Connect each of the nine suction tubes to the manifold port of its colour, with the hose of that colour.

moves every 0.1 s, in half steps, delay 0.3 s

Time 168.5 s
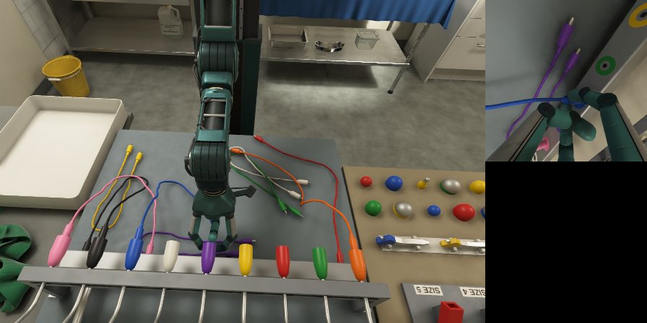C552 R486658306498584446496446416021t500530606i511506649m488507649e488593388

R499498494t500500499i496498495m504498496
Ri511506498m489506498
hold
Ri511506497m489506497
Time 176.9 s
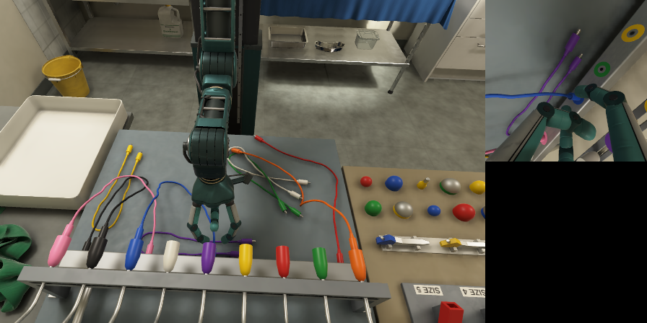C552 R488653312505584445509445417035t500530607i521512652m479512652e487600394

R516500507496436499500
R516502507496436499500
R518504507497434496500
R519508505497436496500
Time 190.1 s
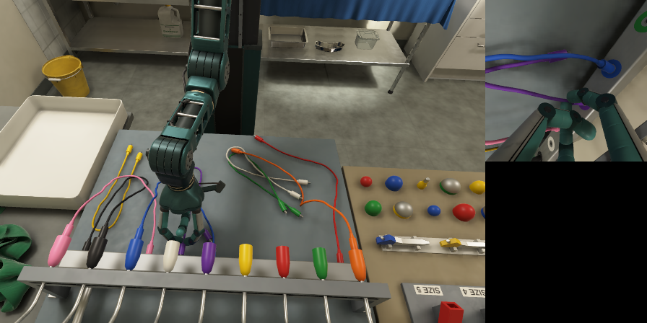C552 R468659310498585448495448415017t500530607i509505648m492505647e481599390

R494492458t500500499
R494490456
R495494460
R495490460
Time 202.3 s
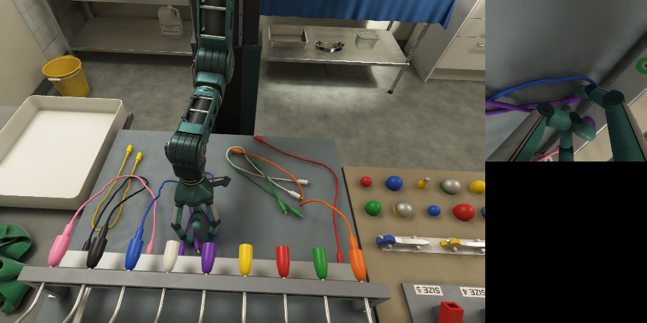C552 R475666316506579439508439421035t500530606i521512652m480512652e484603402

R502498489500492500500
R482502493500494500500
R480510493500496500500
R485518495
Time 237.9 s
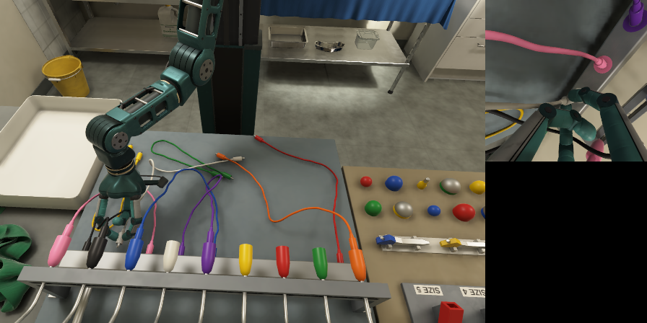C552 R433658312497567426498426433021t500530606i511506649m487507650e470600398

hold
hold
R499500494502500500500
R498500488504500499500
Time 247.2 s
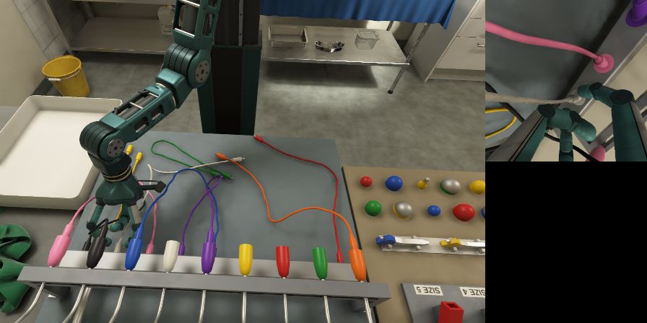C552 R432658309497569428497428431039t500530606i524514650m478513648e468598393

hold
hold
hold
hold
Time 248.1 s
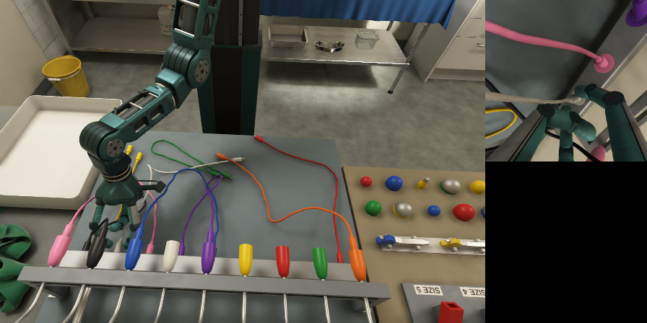C552 R432658309497569428497428431035t500530606i521512653m480512652e468598393

R556418549495554497500
R569436552497558496500
R576460557497562496500
R580482559498562498500
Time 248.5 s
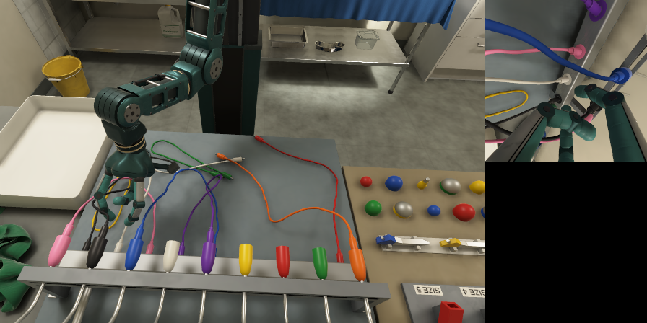C552 R438641319479568430478427435035t500530606i521512653m480512652e476602403

R580502560500562498500
R576514561499562496500
R570522560501562494500
R568526561502562491500
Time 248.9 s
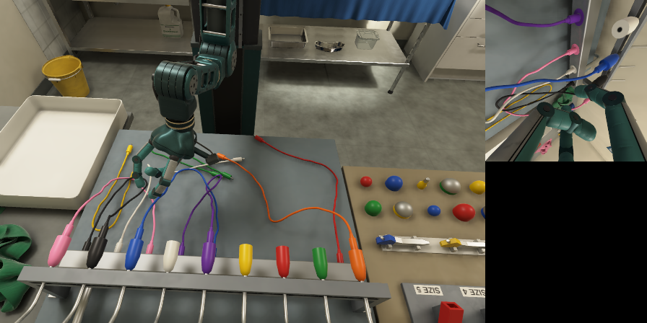C552 R454633332451568445451426453035t500530606i521512653m480512652e485605414

R564528559502564491500
R558526559502562491500
R554524559504562489500
R552522560504562487500
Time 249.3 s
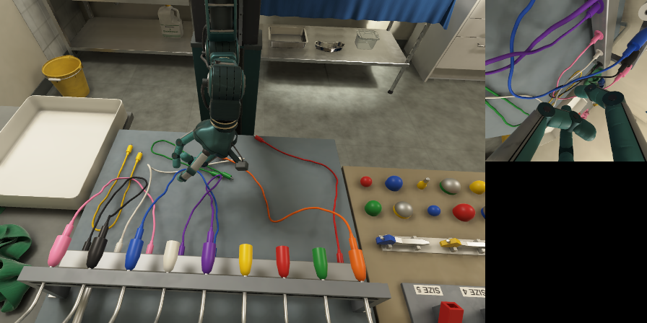C552 R469638346434570473432429481035t500530606i521512653m480512652e488606420

R549518558501562486500
R547516558499562486500
R546514561499562486500
R543516559499560486500
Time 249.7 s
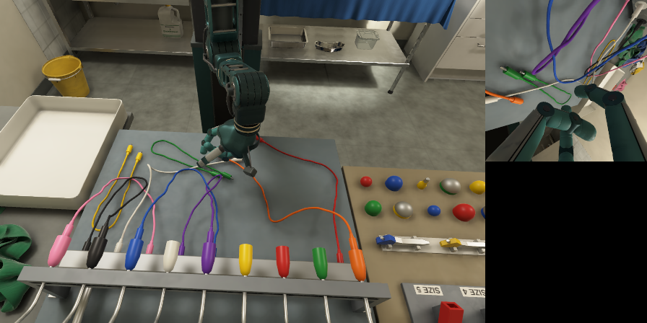C552 R481643359435576506425435513035t500530606i521512653m480512652e489606420

R535520548497552486500
R527524538496540491500
R514516522497522494500
R505506507
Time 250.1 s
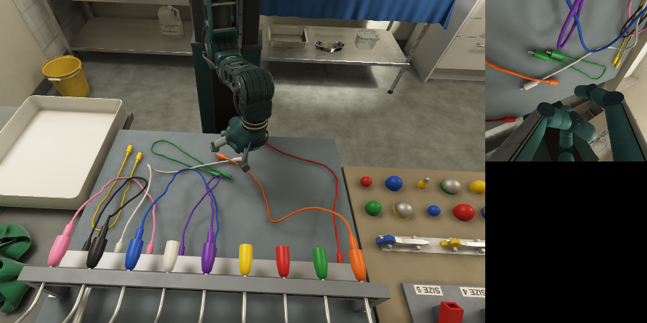C552 R492647373452582531433443547035t500530606i521512653m480512652e488606423

hold
hold
hold
hold
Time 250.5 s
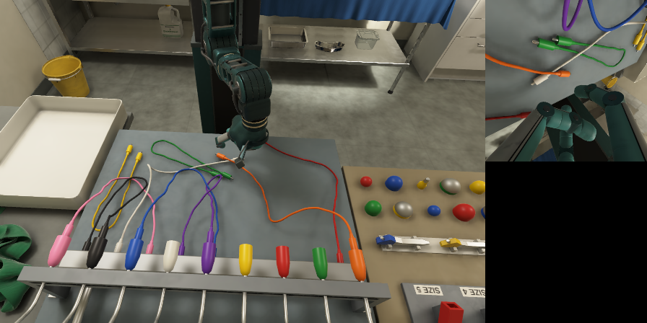C552 R495650377460584536438446557035t500530606i521512653m480512652e486605427

hold
R498498502
hold
hold
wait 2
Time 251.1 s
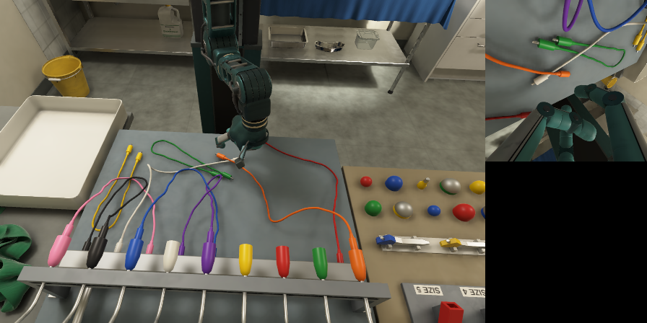C552 R494650377460584536438446557035t500530606i521512653m480512652e486605427

R499508504497494496500
R496520509495488493500
R493536516492484489500
R491548516492482489500
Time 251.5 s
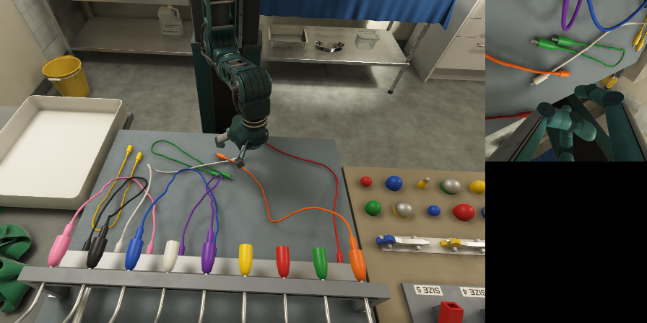C552 R494650377460584536437446556035t500530606i521512653m480512652e486605427

R494552511494486491500
R497548505495492495500
R495538495
R491526485
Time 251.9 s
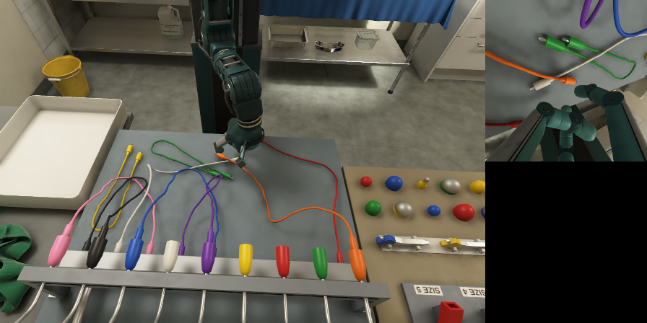C552 R493658380462589527427454551035t500530606i521512653m480512652e484605436

R489516482
R489510484
R495504493
R503500504
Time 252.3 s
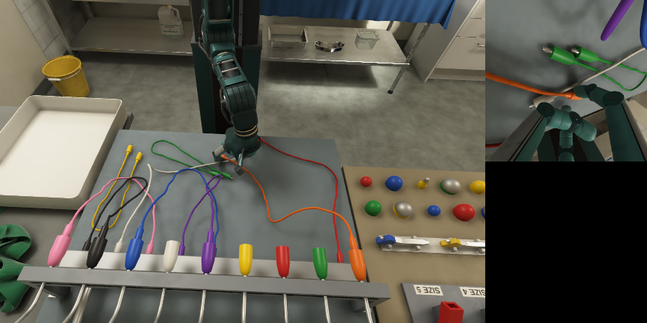C552 R491666378463590524426455550035t500530606i521512653m480512652e484604437

hold
hold
hold
R500500500
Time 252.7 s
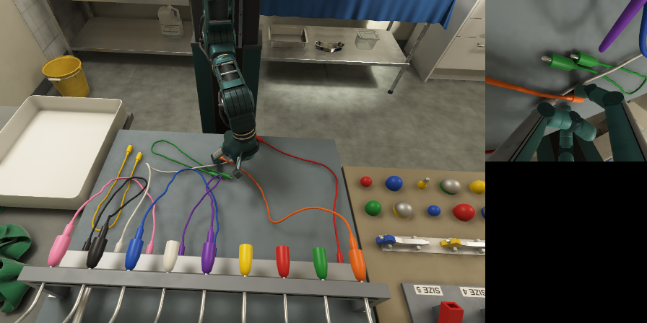C552 R491667377463590524425456550035t500530606i521512653m480512652e485605436

R498500498500502500500
R493500497500504500500
R493500497500504500500
hold
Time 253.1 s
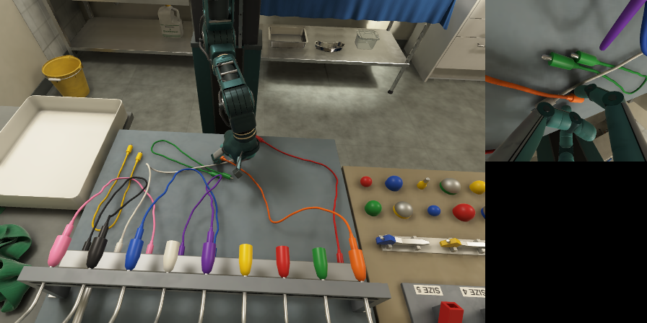C552 R491667377463590524426456550035t500530606i520512653m480512652e485605437

R500500498
hold
hold
hold
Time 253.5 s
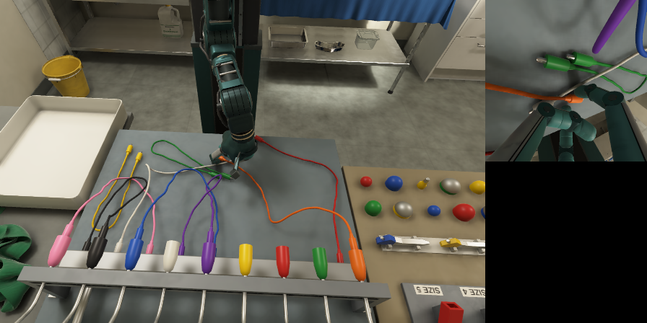C552 R490667377463590525427456551035t500530606i520512653m480512652e485605436

hold
Ri489494500m511493500
Ri479488488m521488489
Ri478487487m522487487
Ri478488485m518490488
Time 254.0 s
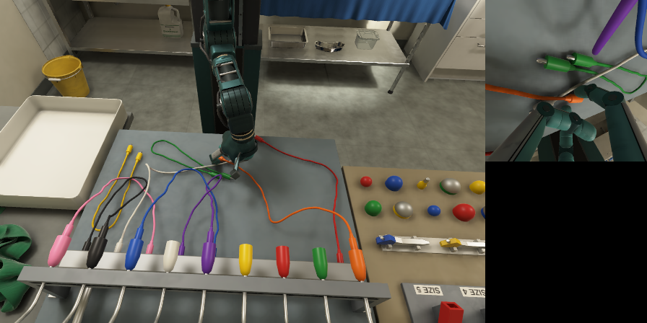C552 R490667377463590525427456551035t500530606i520512653m480512652e485605436

Ri479488484
hold
Ri480488485m517490489
hold
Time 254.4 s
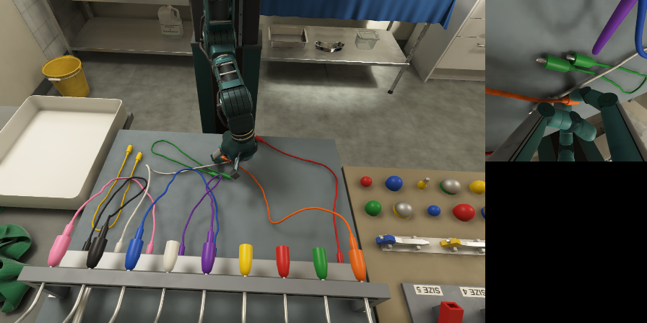C552 R490667377463590525427456551022t500530606i512507650m488507650e485605436

hold
hold
R508478501502496502500
R520456498505486505500
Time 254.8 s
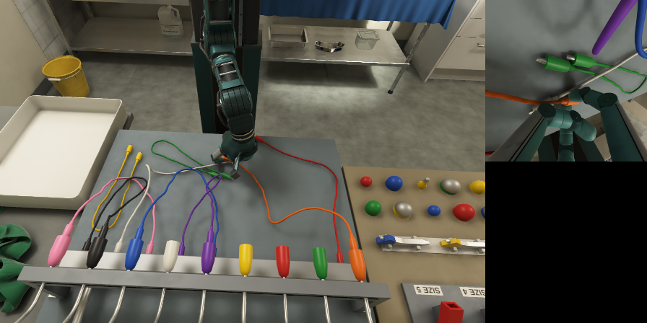C552 R490667377463590525427456551022t500530606i511506649m487507650e485605436

R542456486503466508500
R562466472504448509500
R566476463504440509500
R558484461503438508500
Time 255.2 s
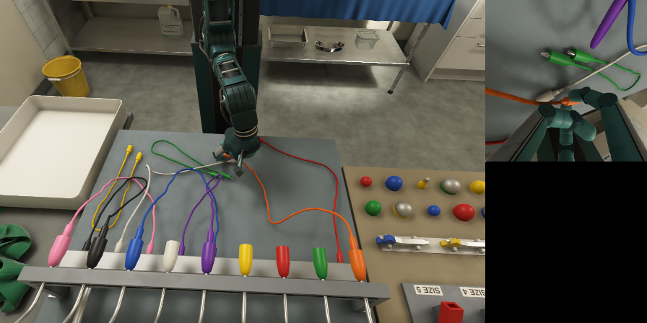C552 R492662377461589525425454547022t500530606i511506649m487507650e485605435

R541490458503438504500
R527494456500438502500
R518496456500438502500
R516496456500438502500
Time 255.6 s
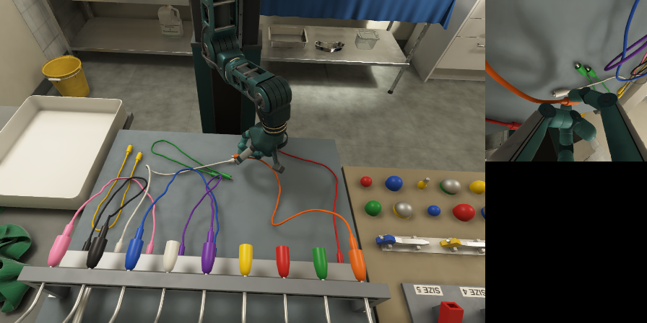C552 R505656369448585506416447511022t500530606i511506649m487507650e487606424

R514496455500438500500
R514496453498436500500
R513498451498436502500
R511500451498438502500
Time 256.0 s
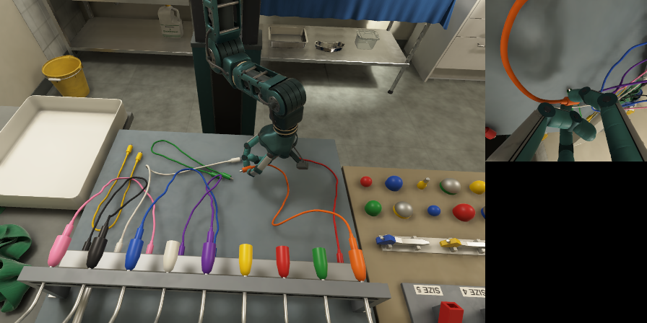C552 R509655359449584481421445471022t500530606i511506649m487507650e490605419

R513500449498438500500
R515498448498436500500
R517500450498436500500
R524502451498436500500
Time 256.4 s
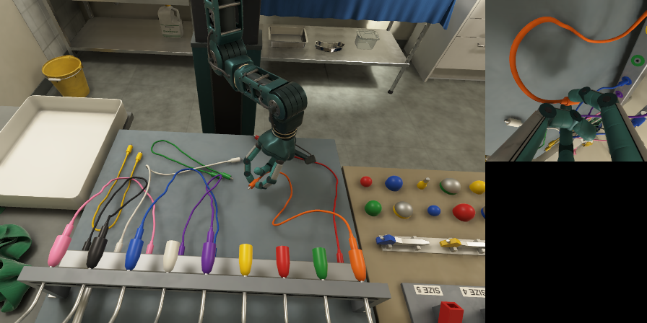C552 R513655347462583459444444439022t500530606i511506649m487507650e491605417

R529500448498436500500
R538500442498440500500
R557504433498458500500
R573506423500480500500
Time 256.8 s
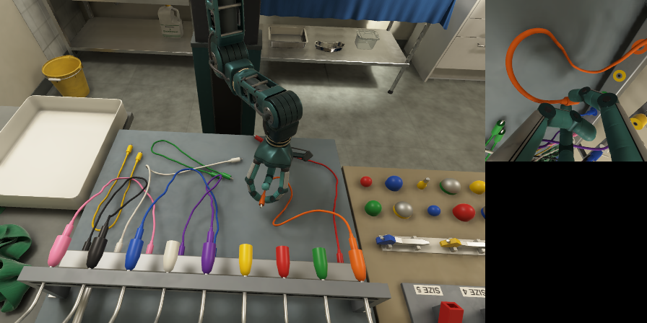C552 R517655336486582445479443420022t500530606i511506649m487507650e493605412

R579510418500500500500
R571514420502514500500
R548510440502516500500
R522506465502510500500
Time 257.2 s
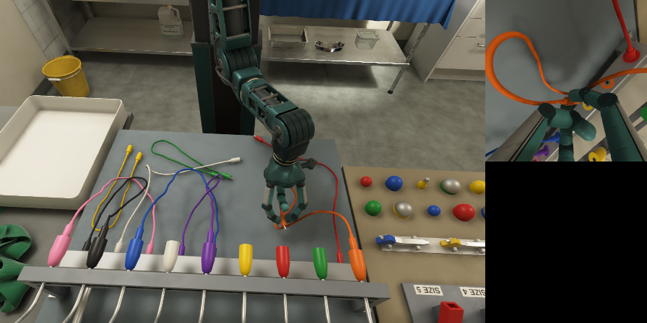C552 R530655321504582443505443418022t500530606i511506649m487507650e499601399

R506504487502504500500
hold
hold
hold
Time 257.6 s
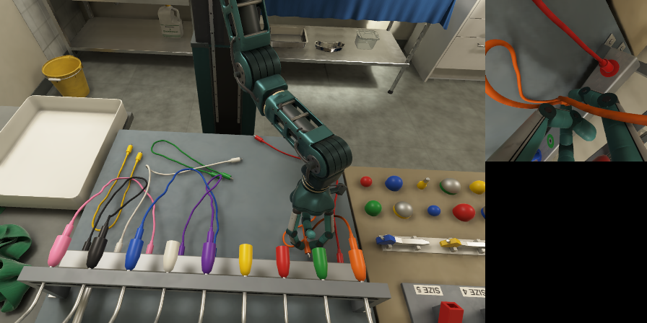C552 R541658308498583444497444417022t500530606i511506649m487507650e509593384

hold
hold
hold
R500500500
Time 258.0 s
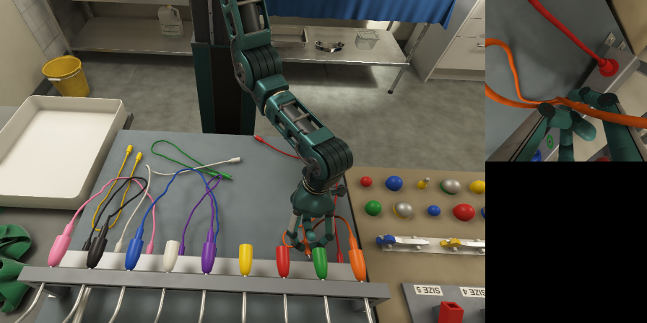C552 R540658307498583444497444417022t500530606i511506649m487507650e510592383

hold
hold
R501502494
R500504488502500500500
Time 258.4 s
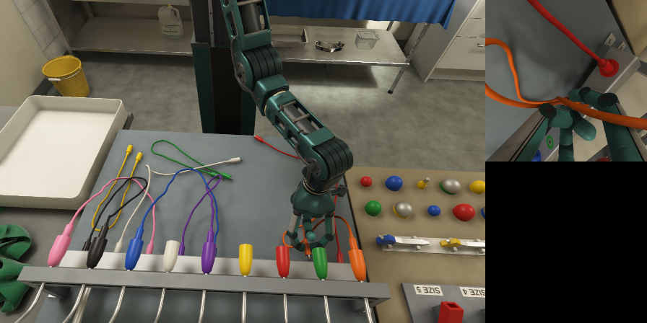C552 R540658307498583444497444417022t500530606i511506649m487507650e510592383

R499502486
R499500486
R499498486
R499498484
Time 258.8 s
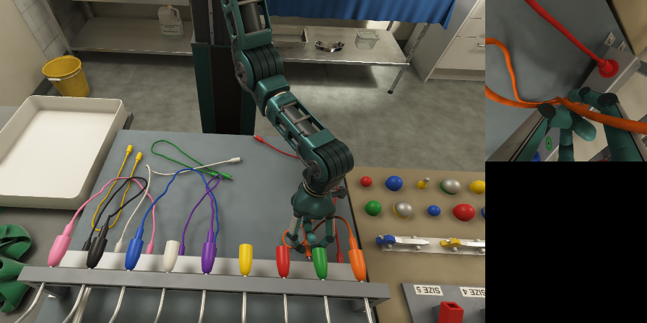C552 R541659306498583444497444417022t500530606i511506649m487507650e510591381

R500496480
R502498475
R499498474
R498498476
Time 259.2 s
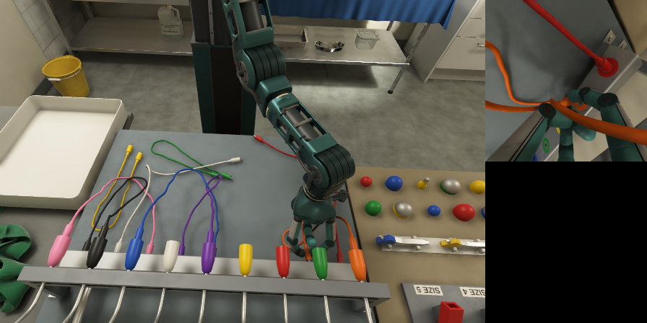C552 R540659304498584445497445416022t500530606i510506648m487508650e511589378

R501498484
R503496493
hold
hold
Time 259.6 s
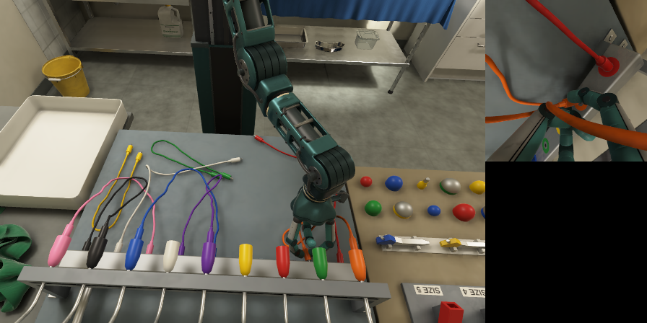C552 R540659304498584446497446416022t500530606i509505647m485508650e511588377

R502498491
hold
hold
hold
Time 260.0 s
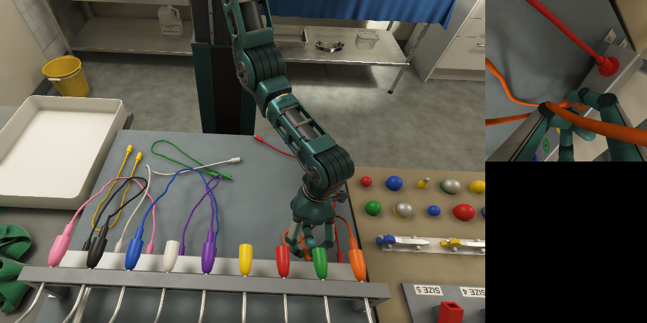C552 R540659304498584446497445416022t500530606i509505647m485509650e511589378

hold
hold
hold
hold
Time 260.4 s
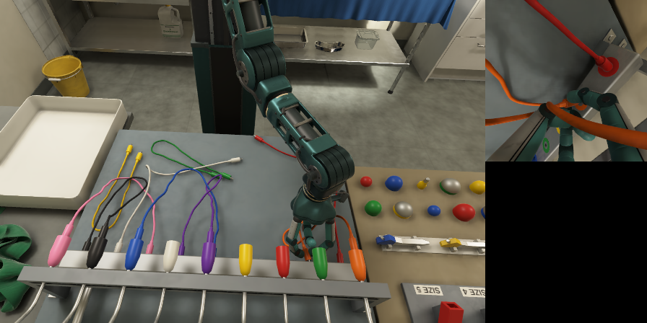C552 R540659304498584445497445416022t500530606i509505647m485509650e511589378

hold
R502498502
R502498510498502500500
R502502510496510501500
R505504503492518501500
R506504501490522502500
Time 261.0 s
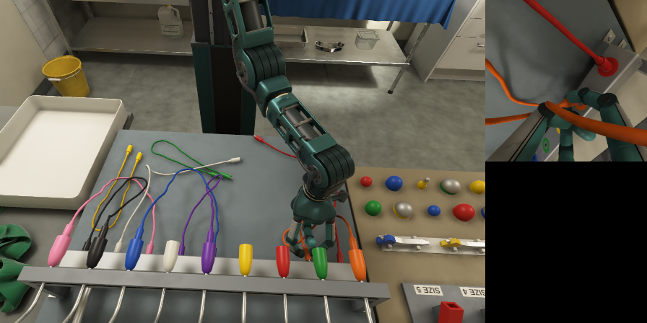C552 R540658304498583445497445417022t500530606i509505647m485509651e511590379

R506504499490520502500
R504504499494512499500
hold
R499500494
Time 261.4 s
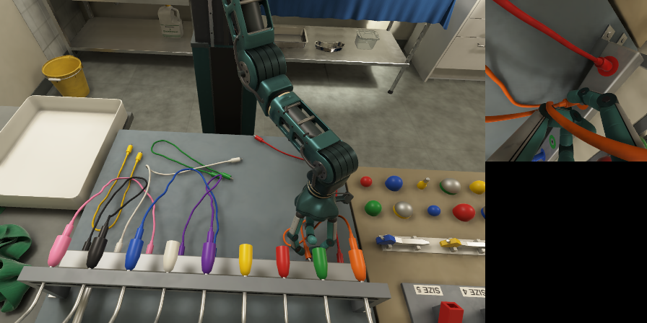C552 R541659305491581441488441420022t500530606i509505647m485509651e512591381

R498498488500500500500
R499498484
R499496482
R502496475
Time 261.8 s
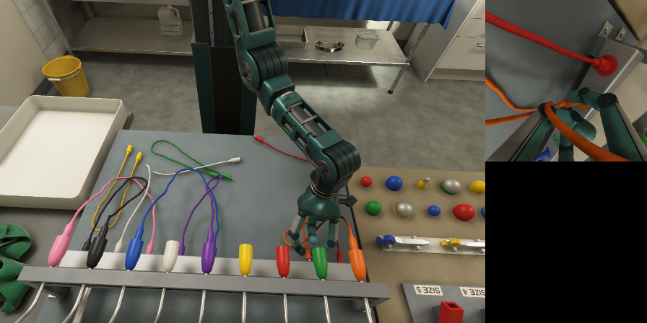C552 R541660305488579440484439423022t500530606i509505647m485509651e512591382

R503498471
R500500476
R499498484
R503496495
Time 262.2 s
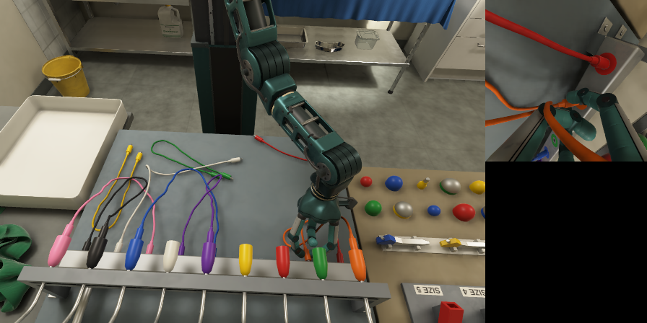C552 R541659303487579440484439423021t500530606i507504646m484509651e513589379

R507496505
R505498505
hold
hold
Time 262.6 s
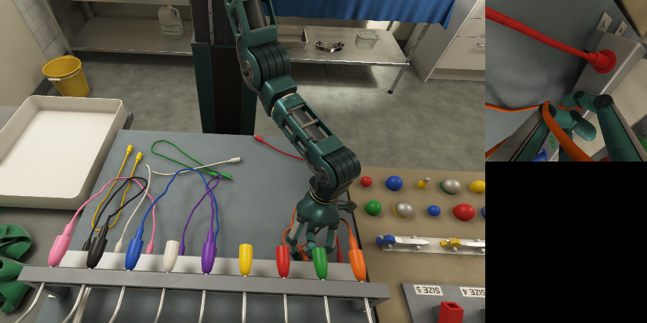C552 R540660302487579440483439423019t500530606i501501642m481511653e513588378

hold
hold
hold
hold
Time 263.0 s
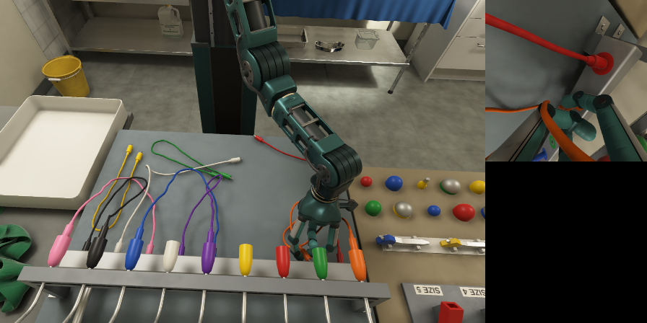C552 R541659302488579440484439423019t500530606i501500642m481511653e513589379

hold
hold
hold
Ri498499499
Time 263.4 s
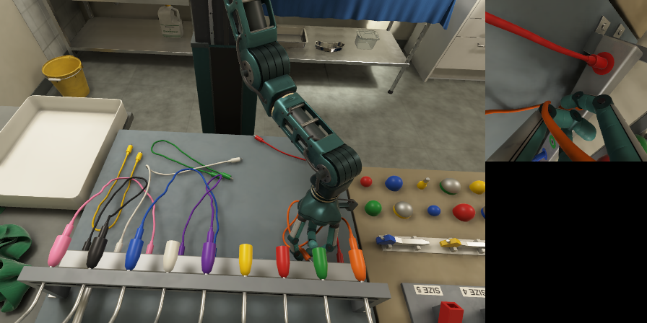C552 R541659302488579440484439423018t500530606i500500641m481511653e513589379

R501500506t500497497m511493491
R501500514t500496497m513492489
R504498520t500495499m514492488
R509496517498500500500t500496497m515491487
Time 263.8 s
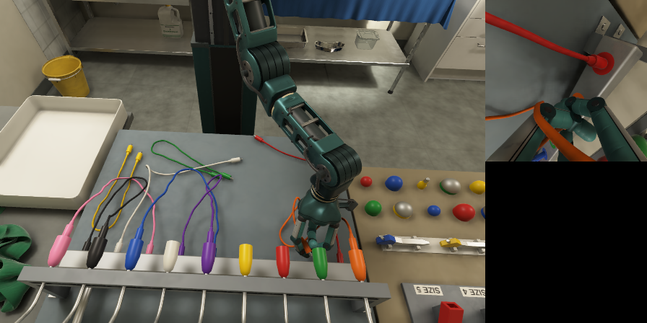C552 R541659302488579440484439423015t500530605i490494632m496502646e513589379

R510498510t500497497m515491486
Rt500498494m516491484
R501500496
R500500490
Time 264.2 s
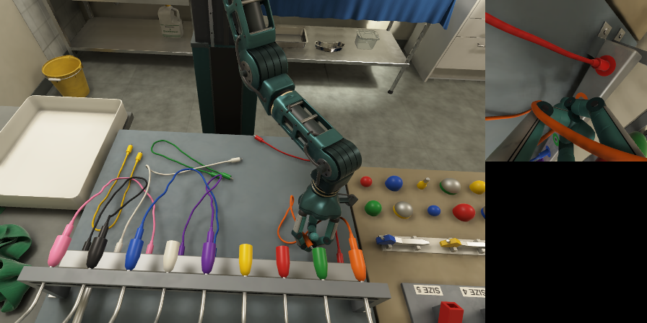C552 R542659306488579439484438423011t500525600i489493631m498501644e512591383

R499498486t500506509m516491484
R499496486t500507513
R499498486t500507515m517490483
R501500484t500502514
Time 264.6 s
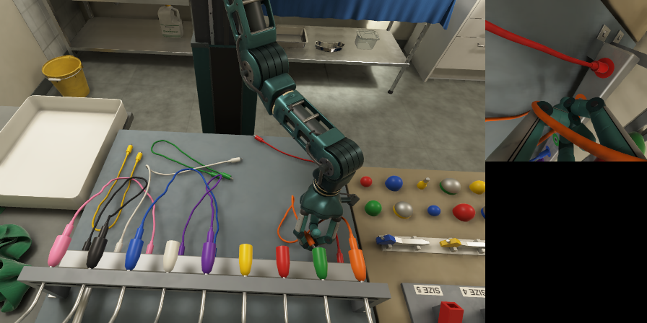C552 R543659305488578439484438423009t500524594i488493629m499500643e513591382

R499500486t500498513
R497500492t500493510
R497500505t500489506
R501500514t500486508
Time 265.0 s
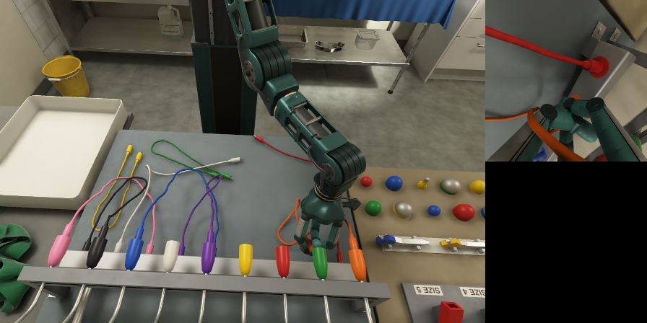C552 R543659302488578439484438423016t500533607i488493629m499501643e514588379

R503500516
Rt500499500
Rt500500496
Rt500500493
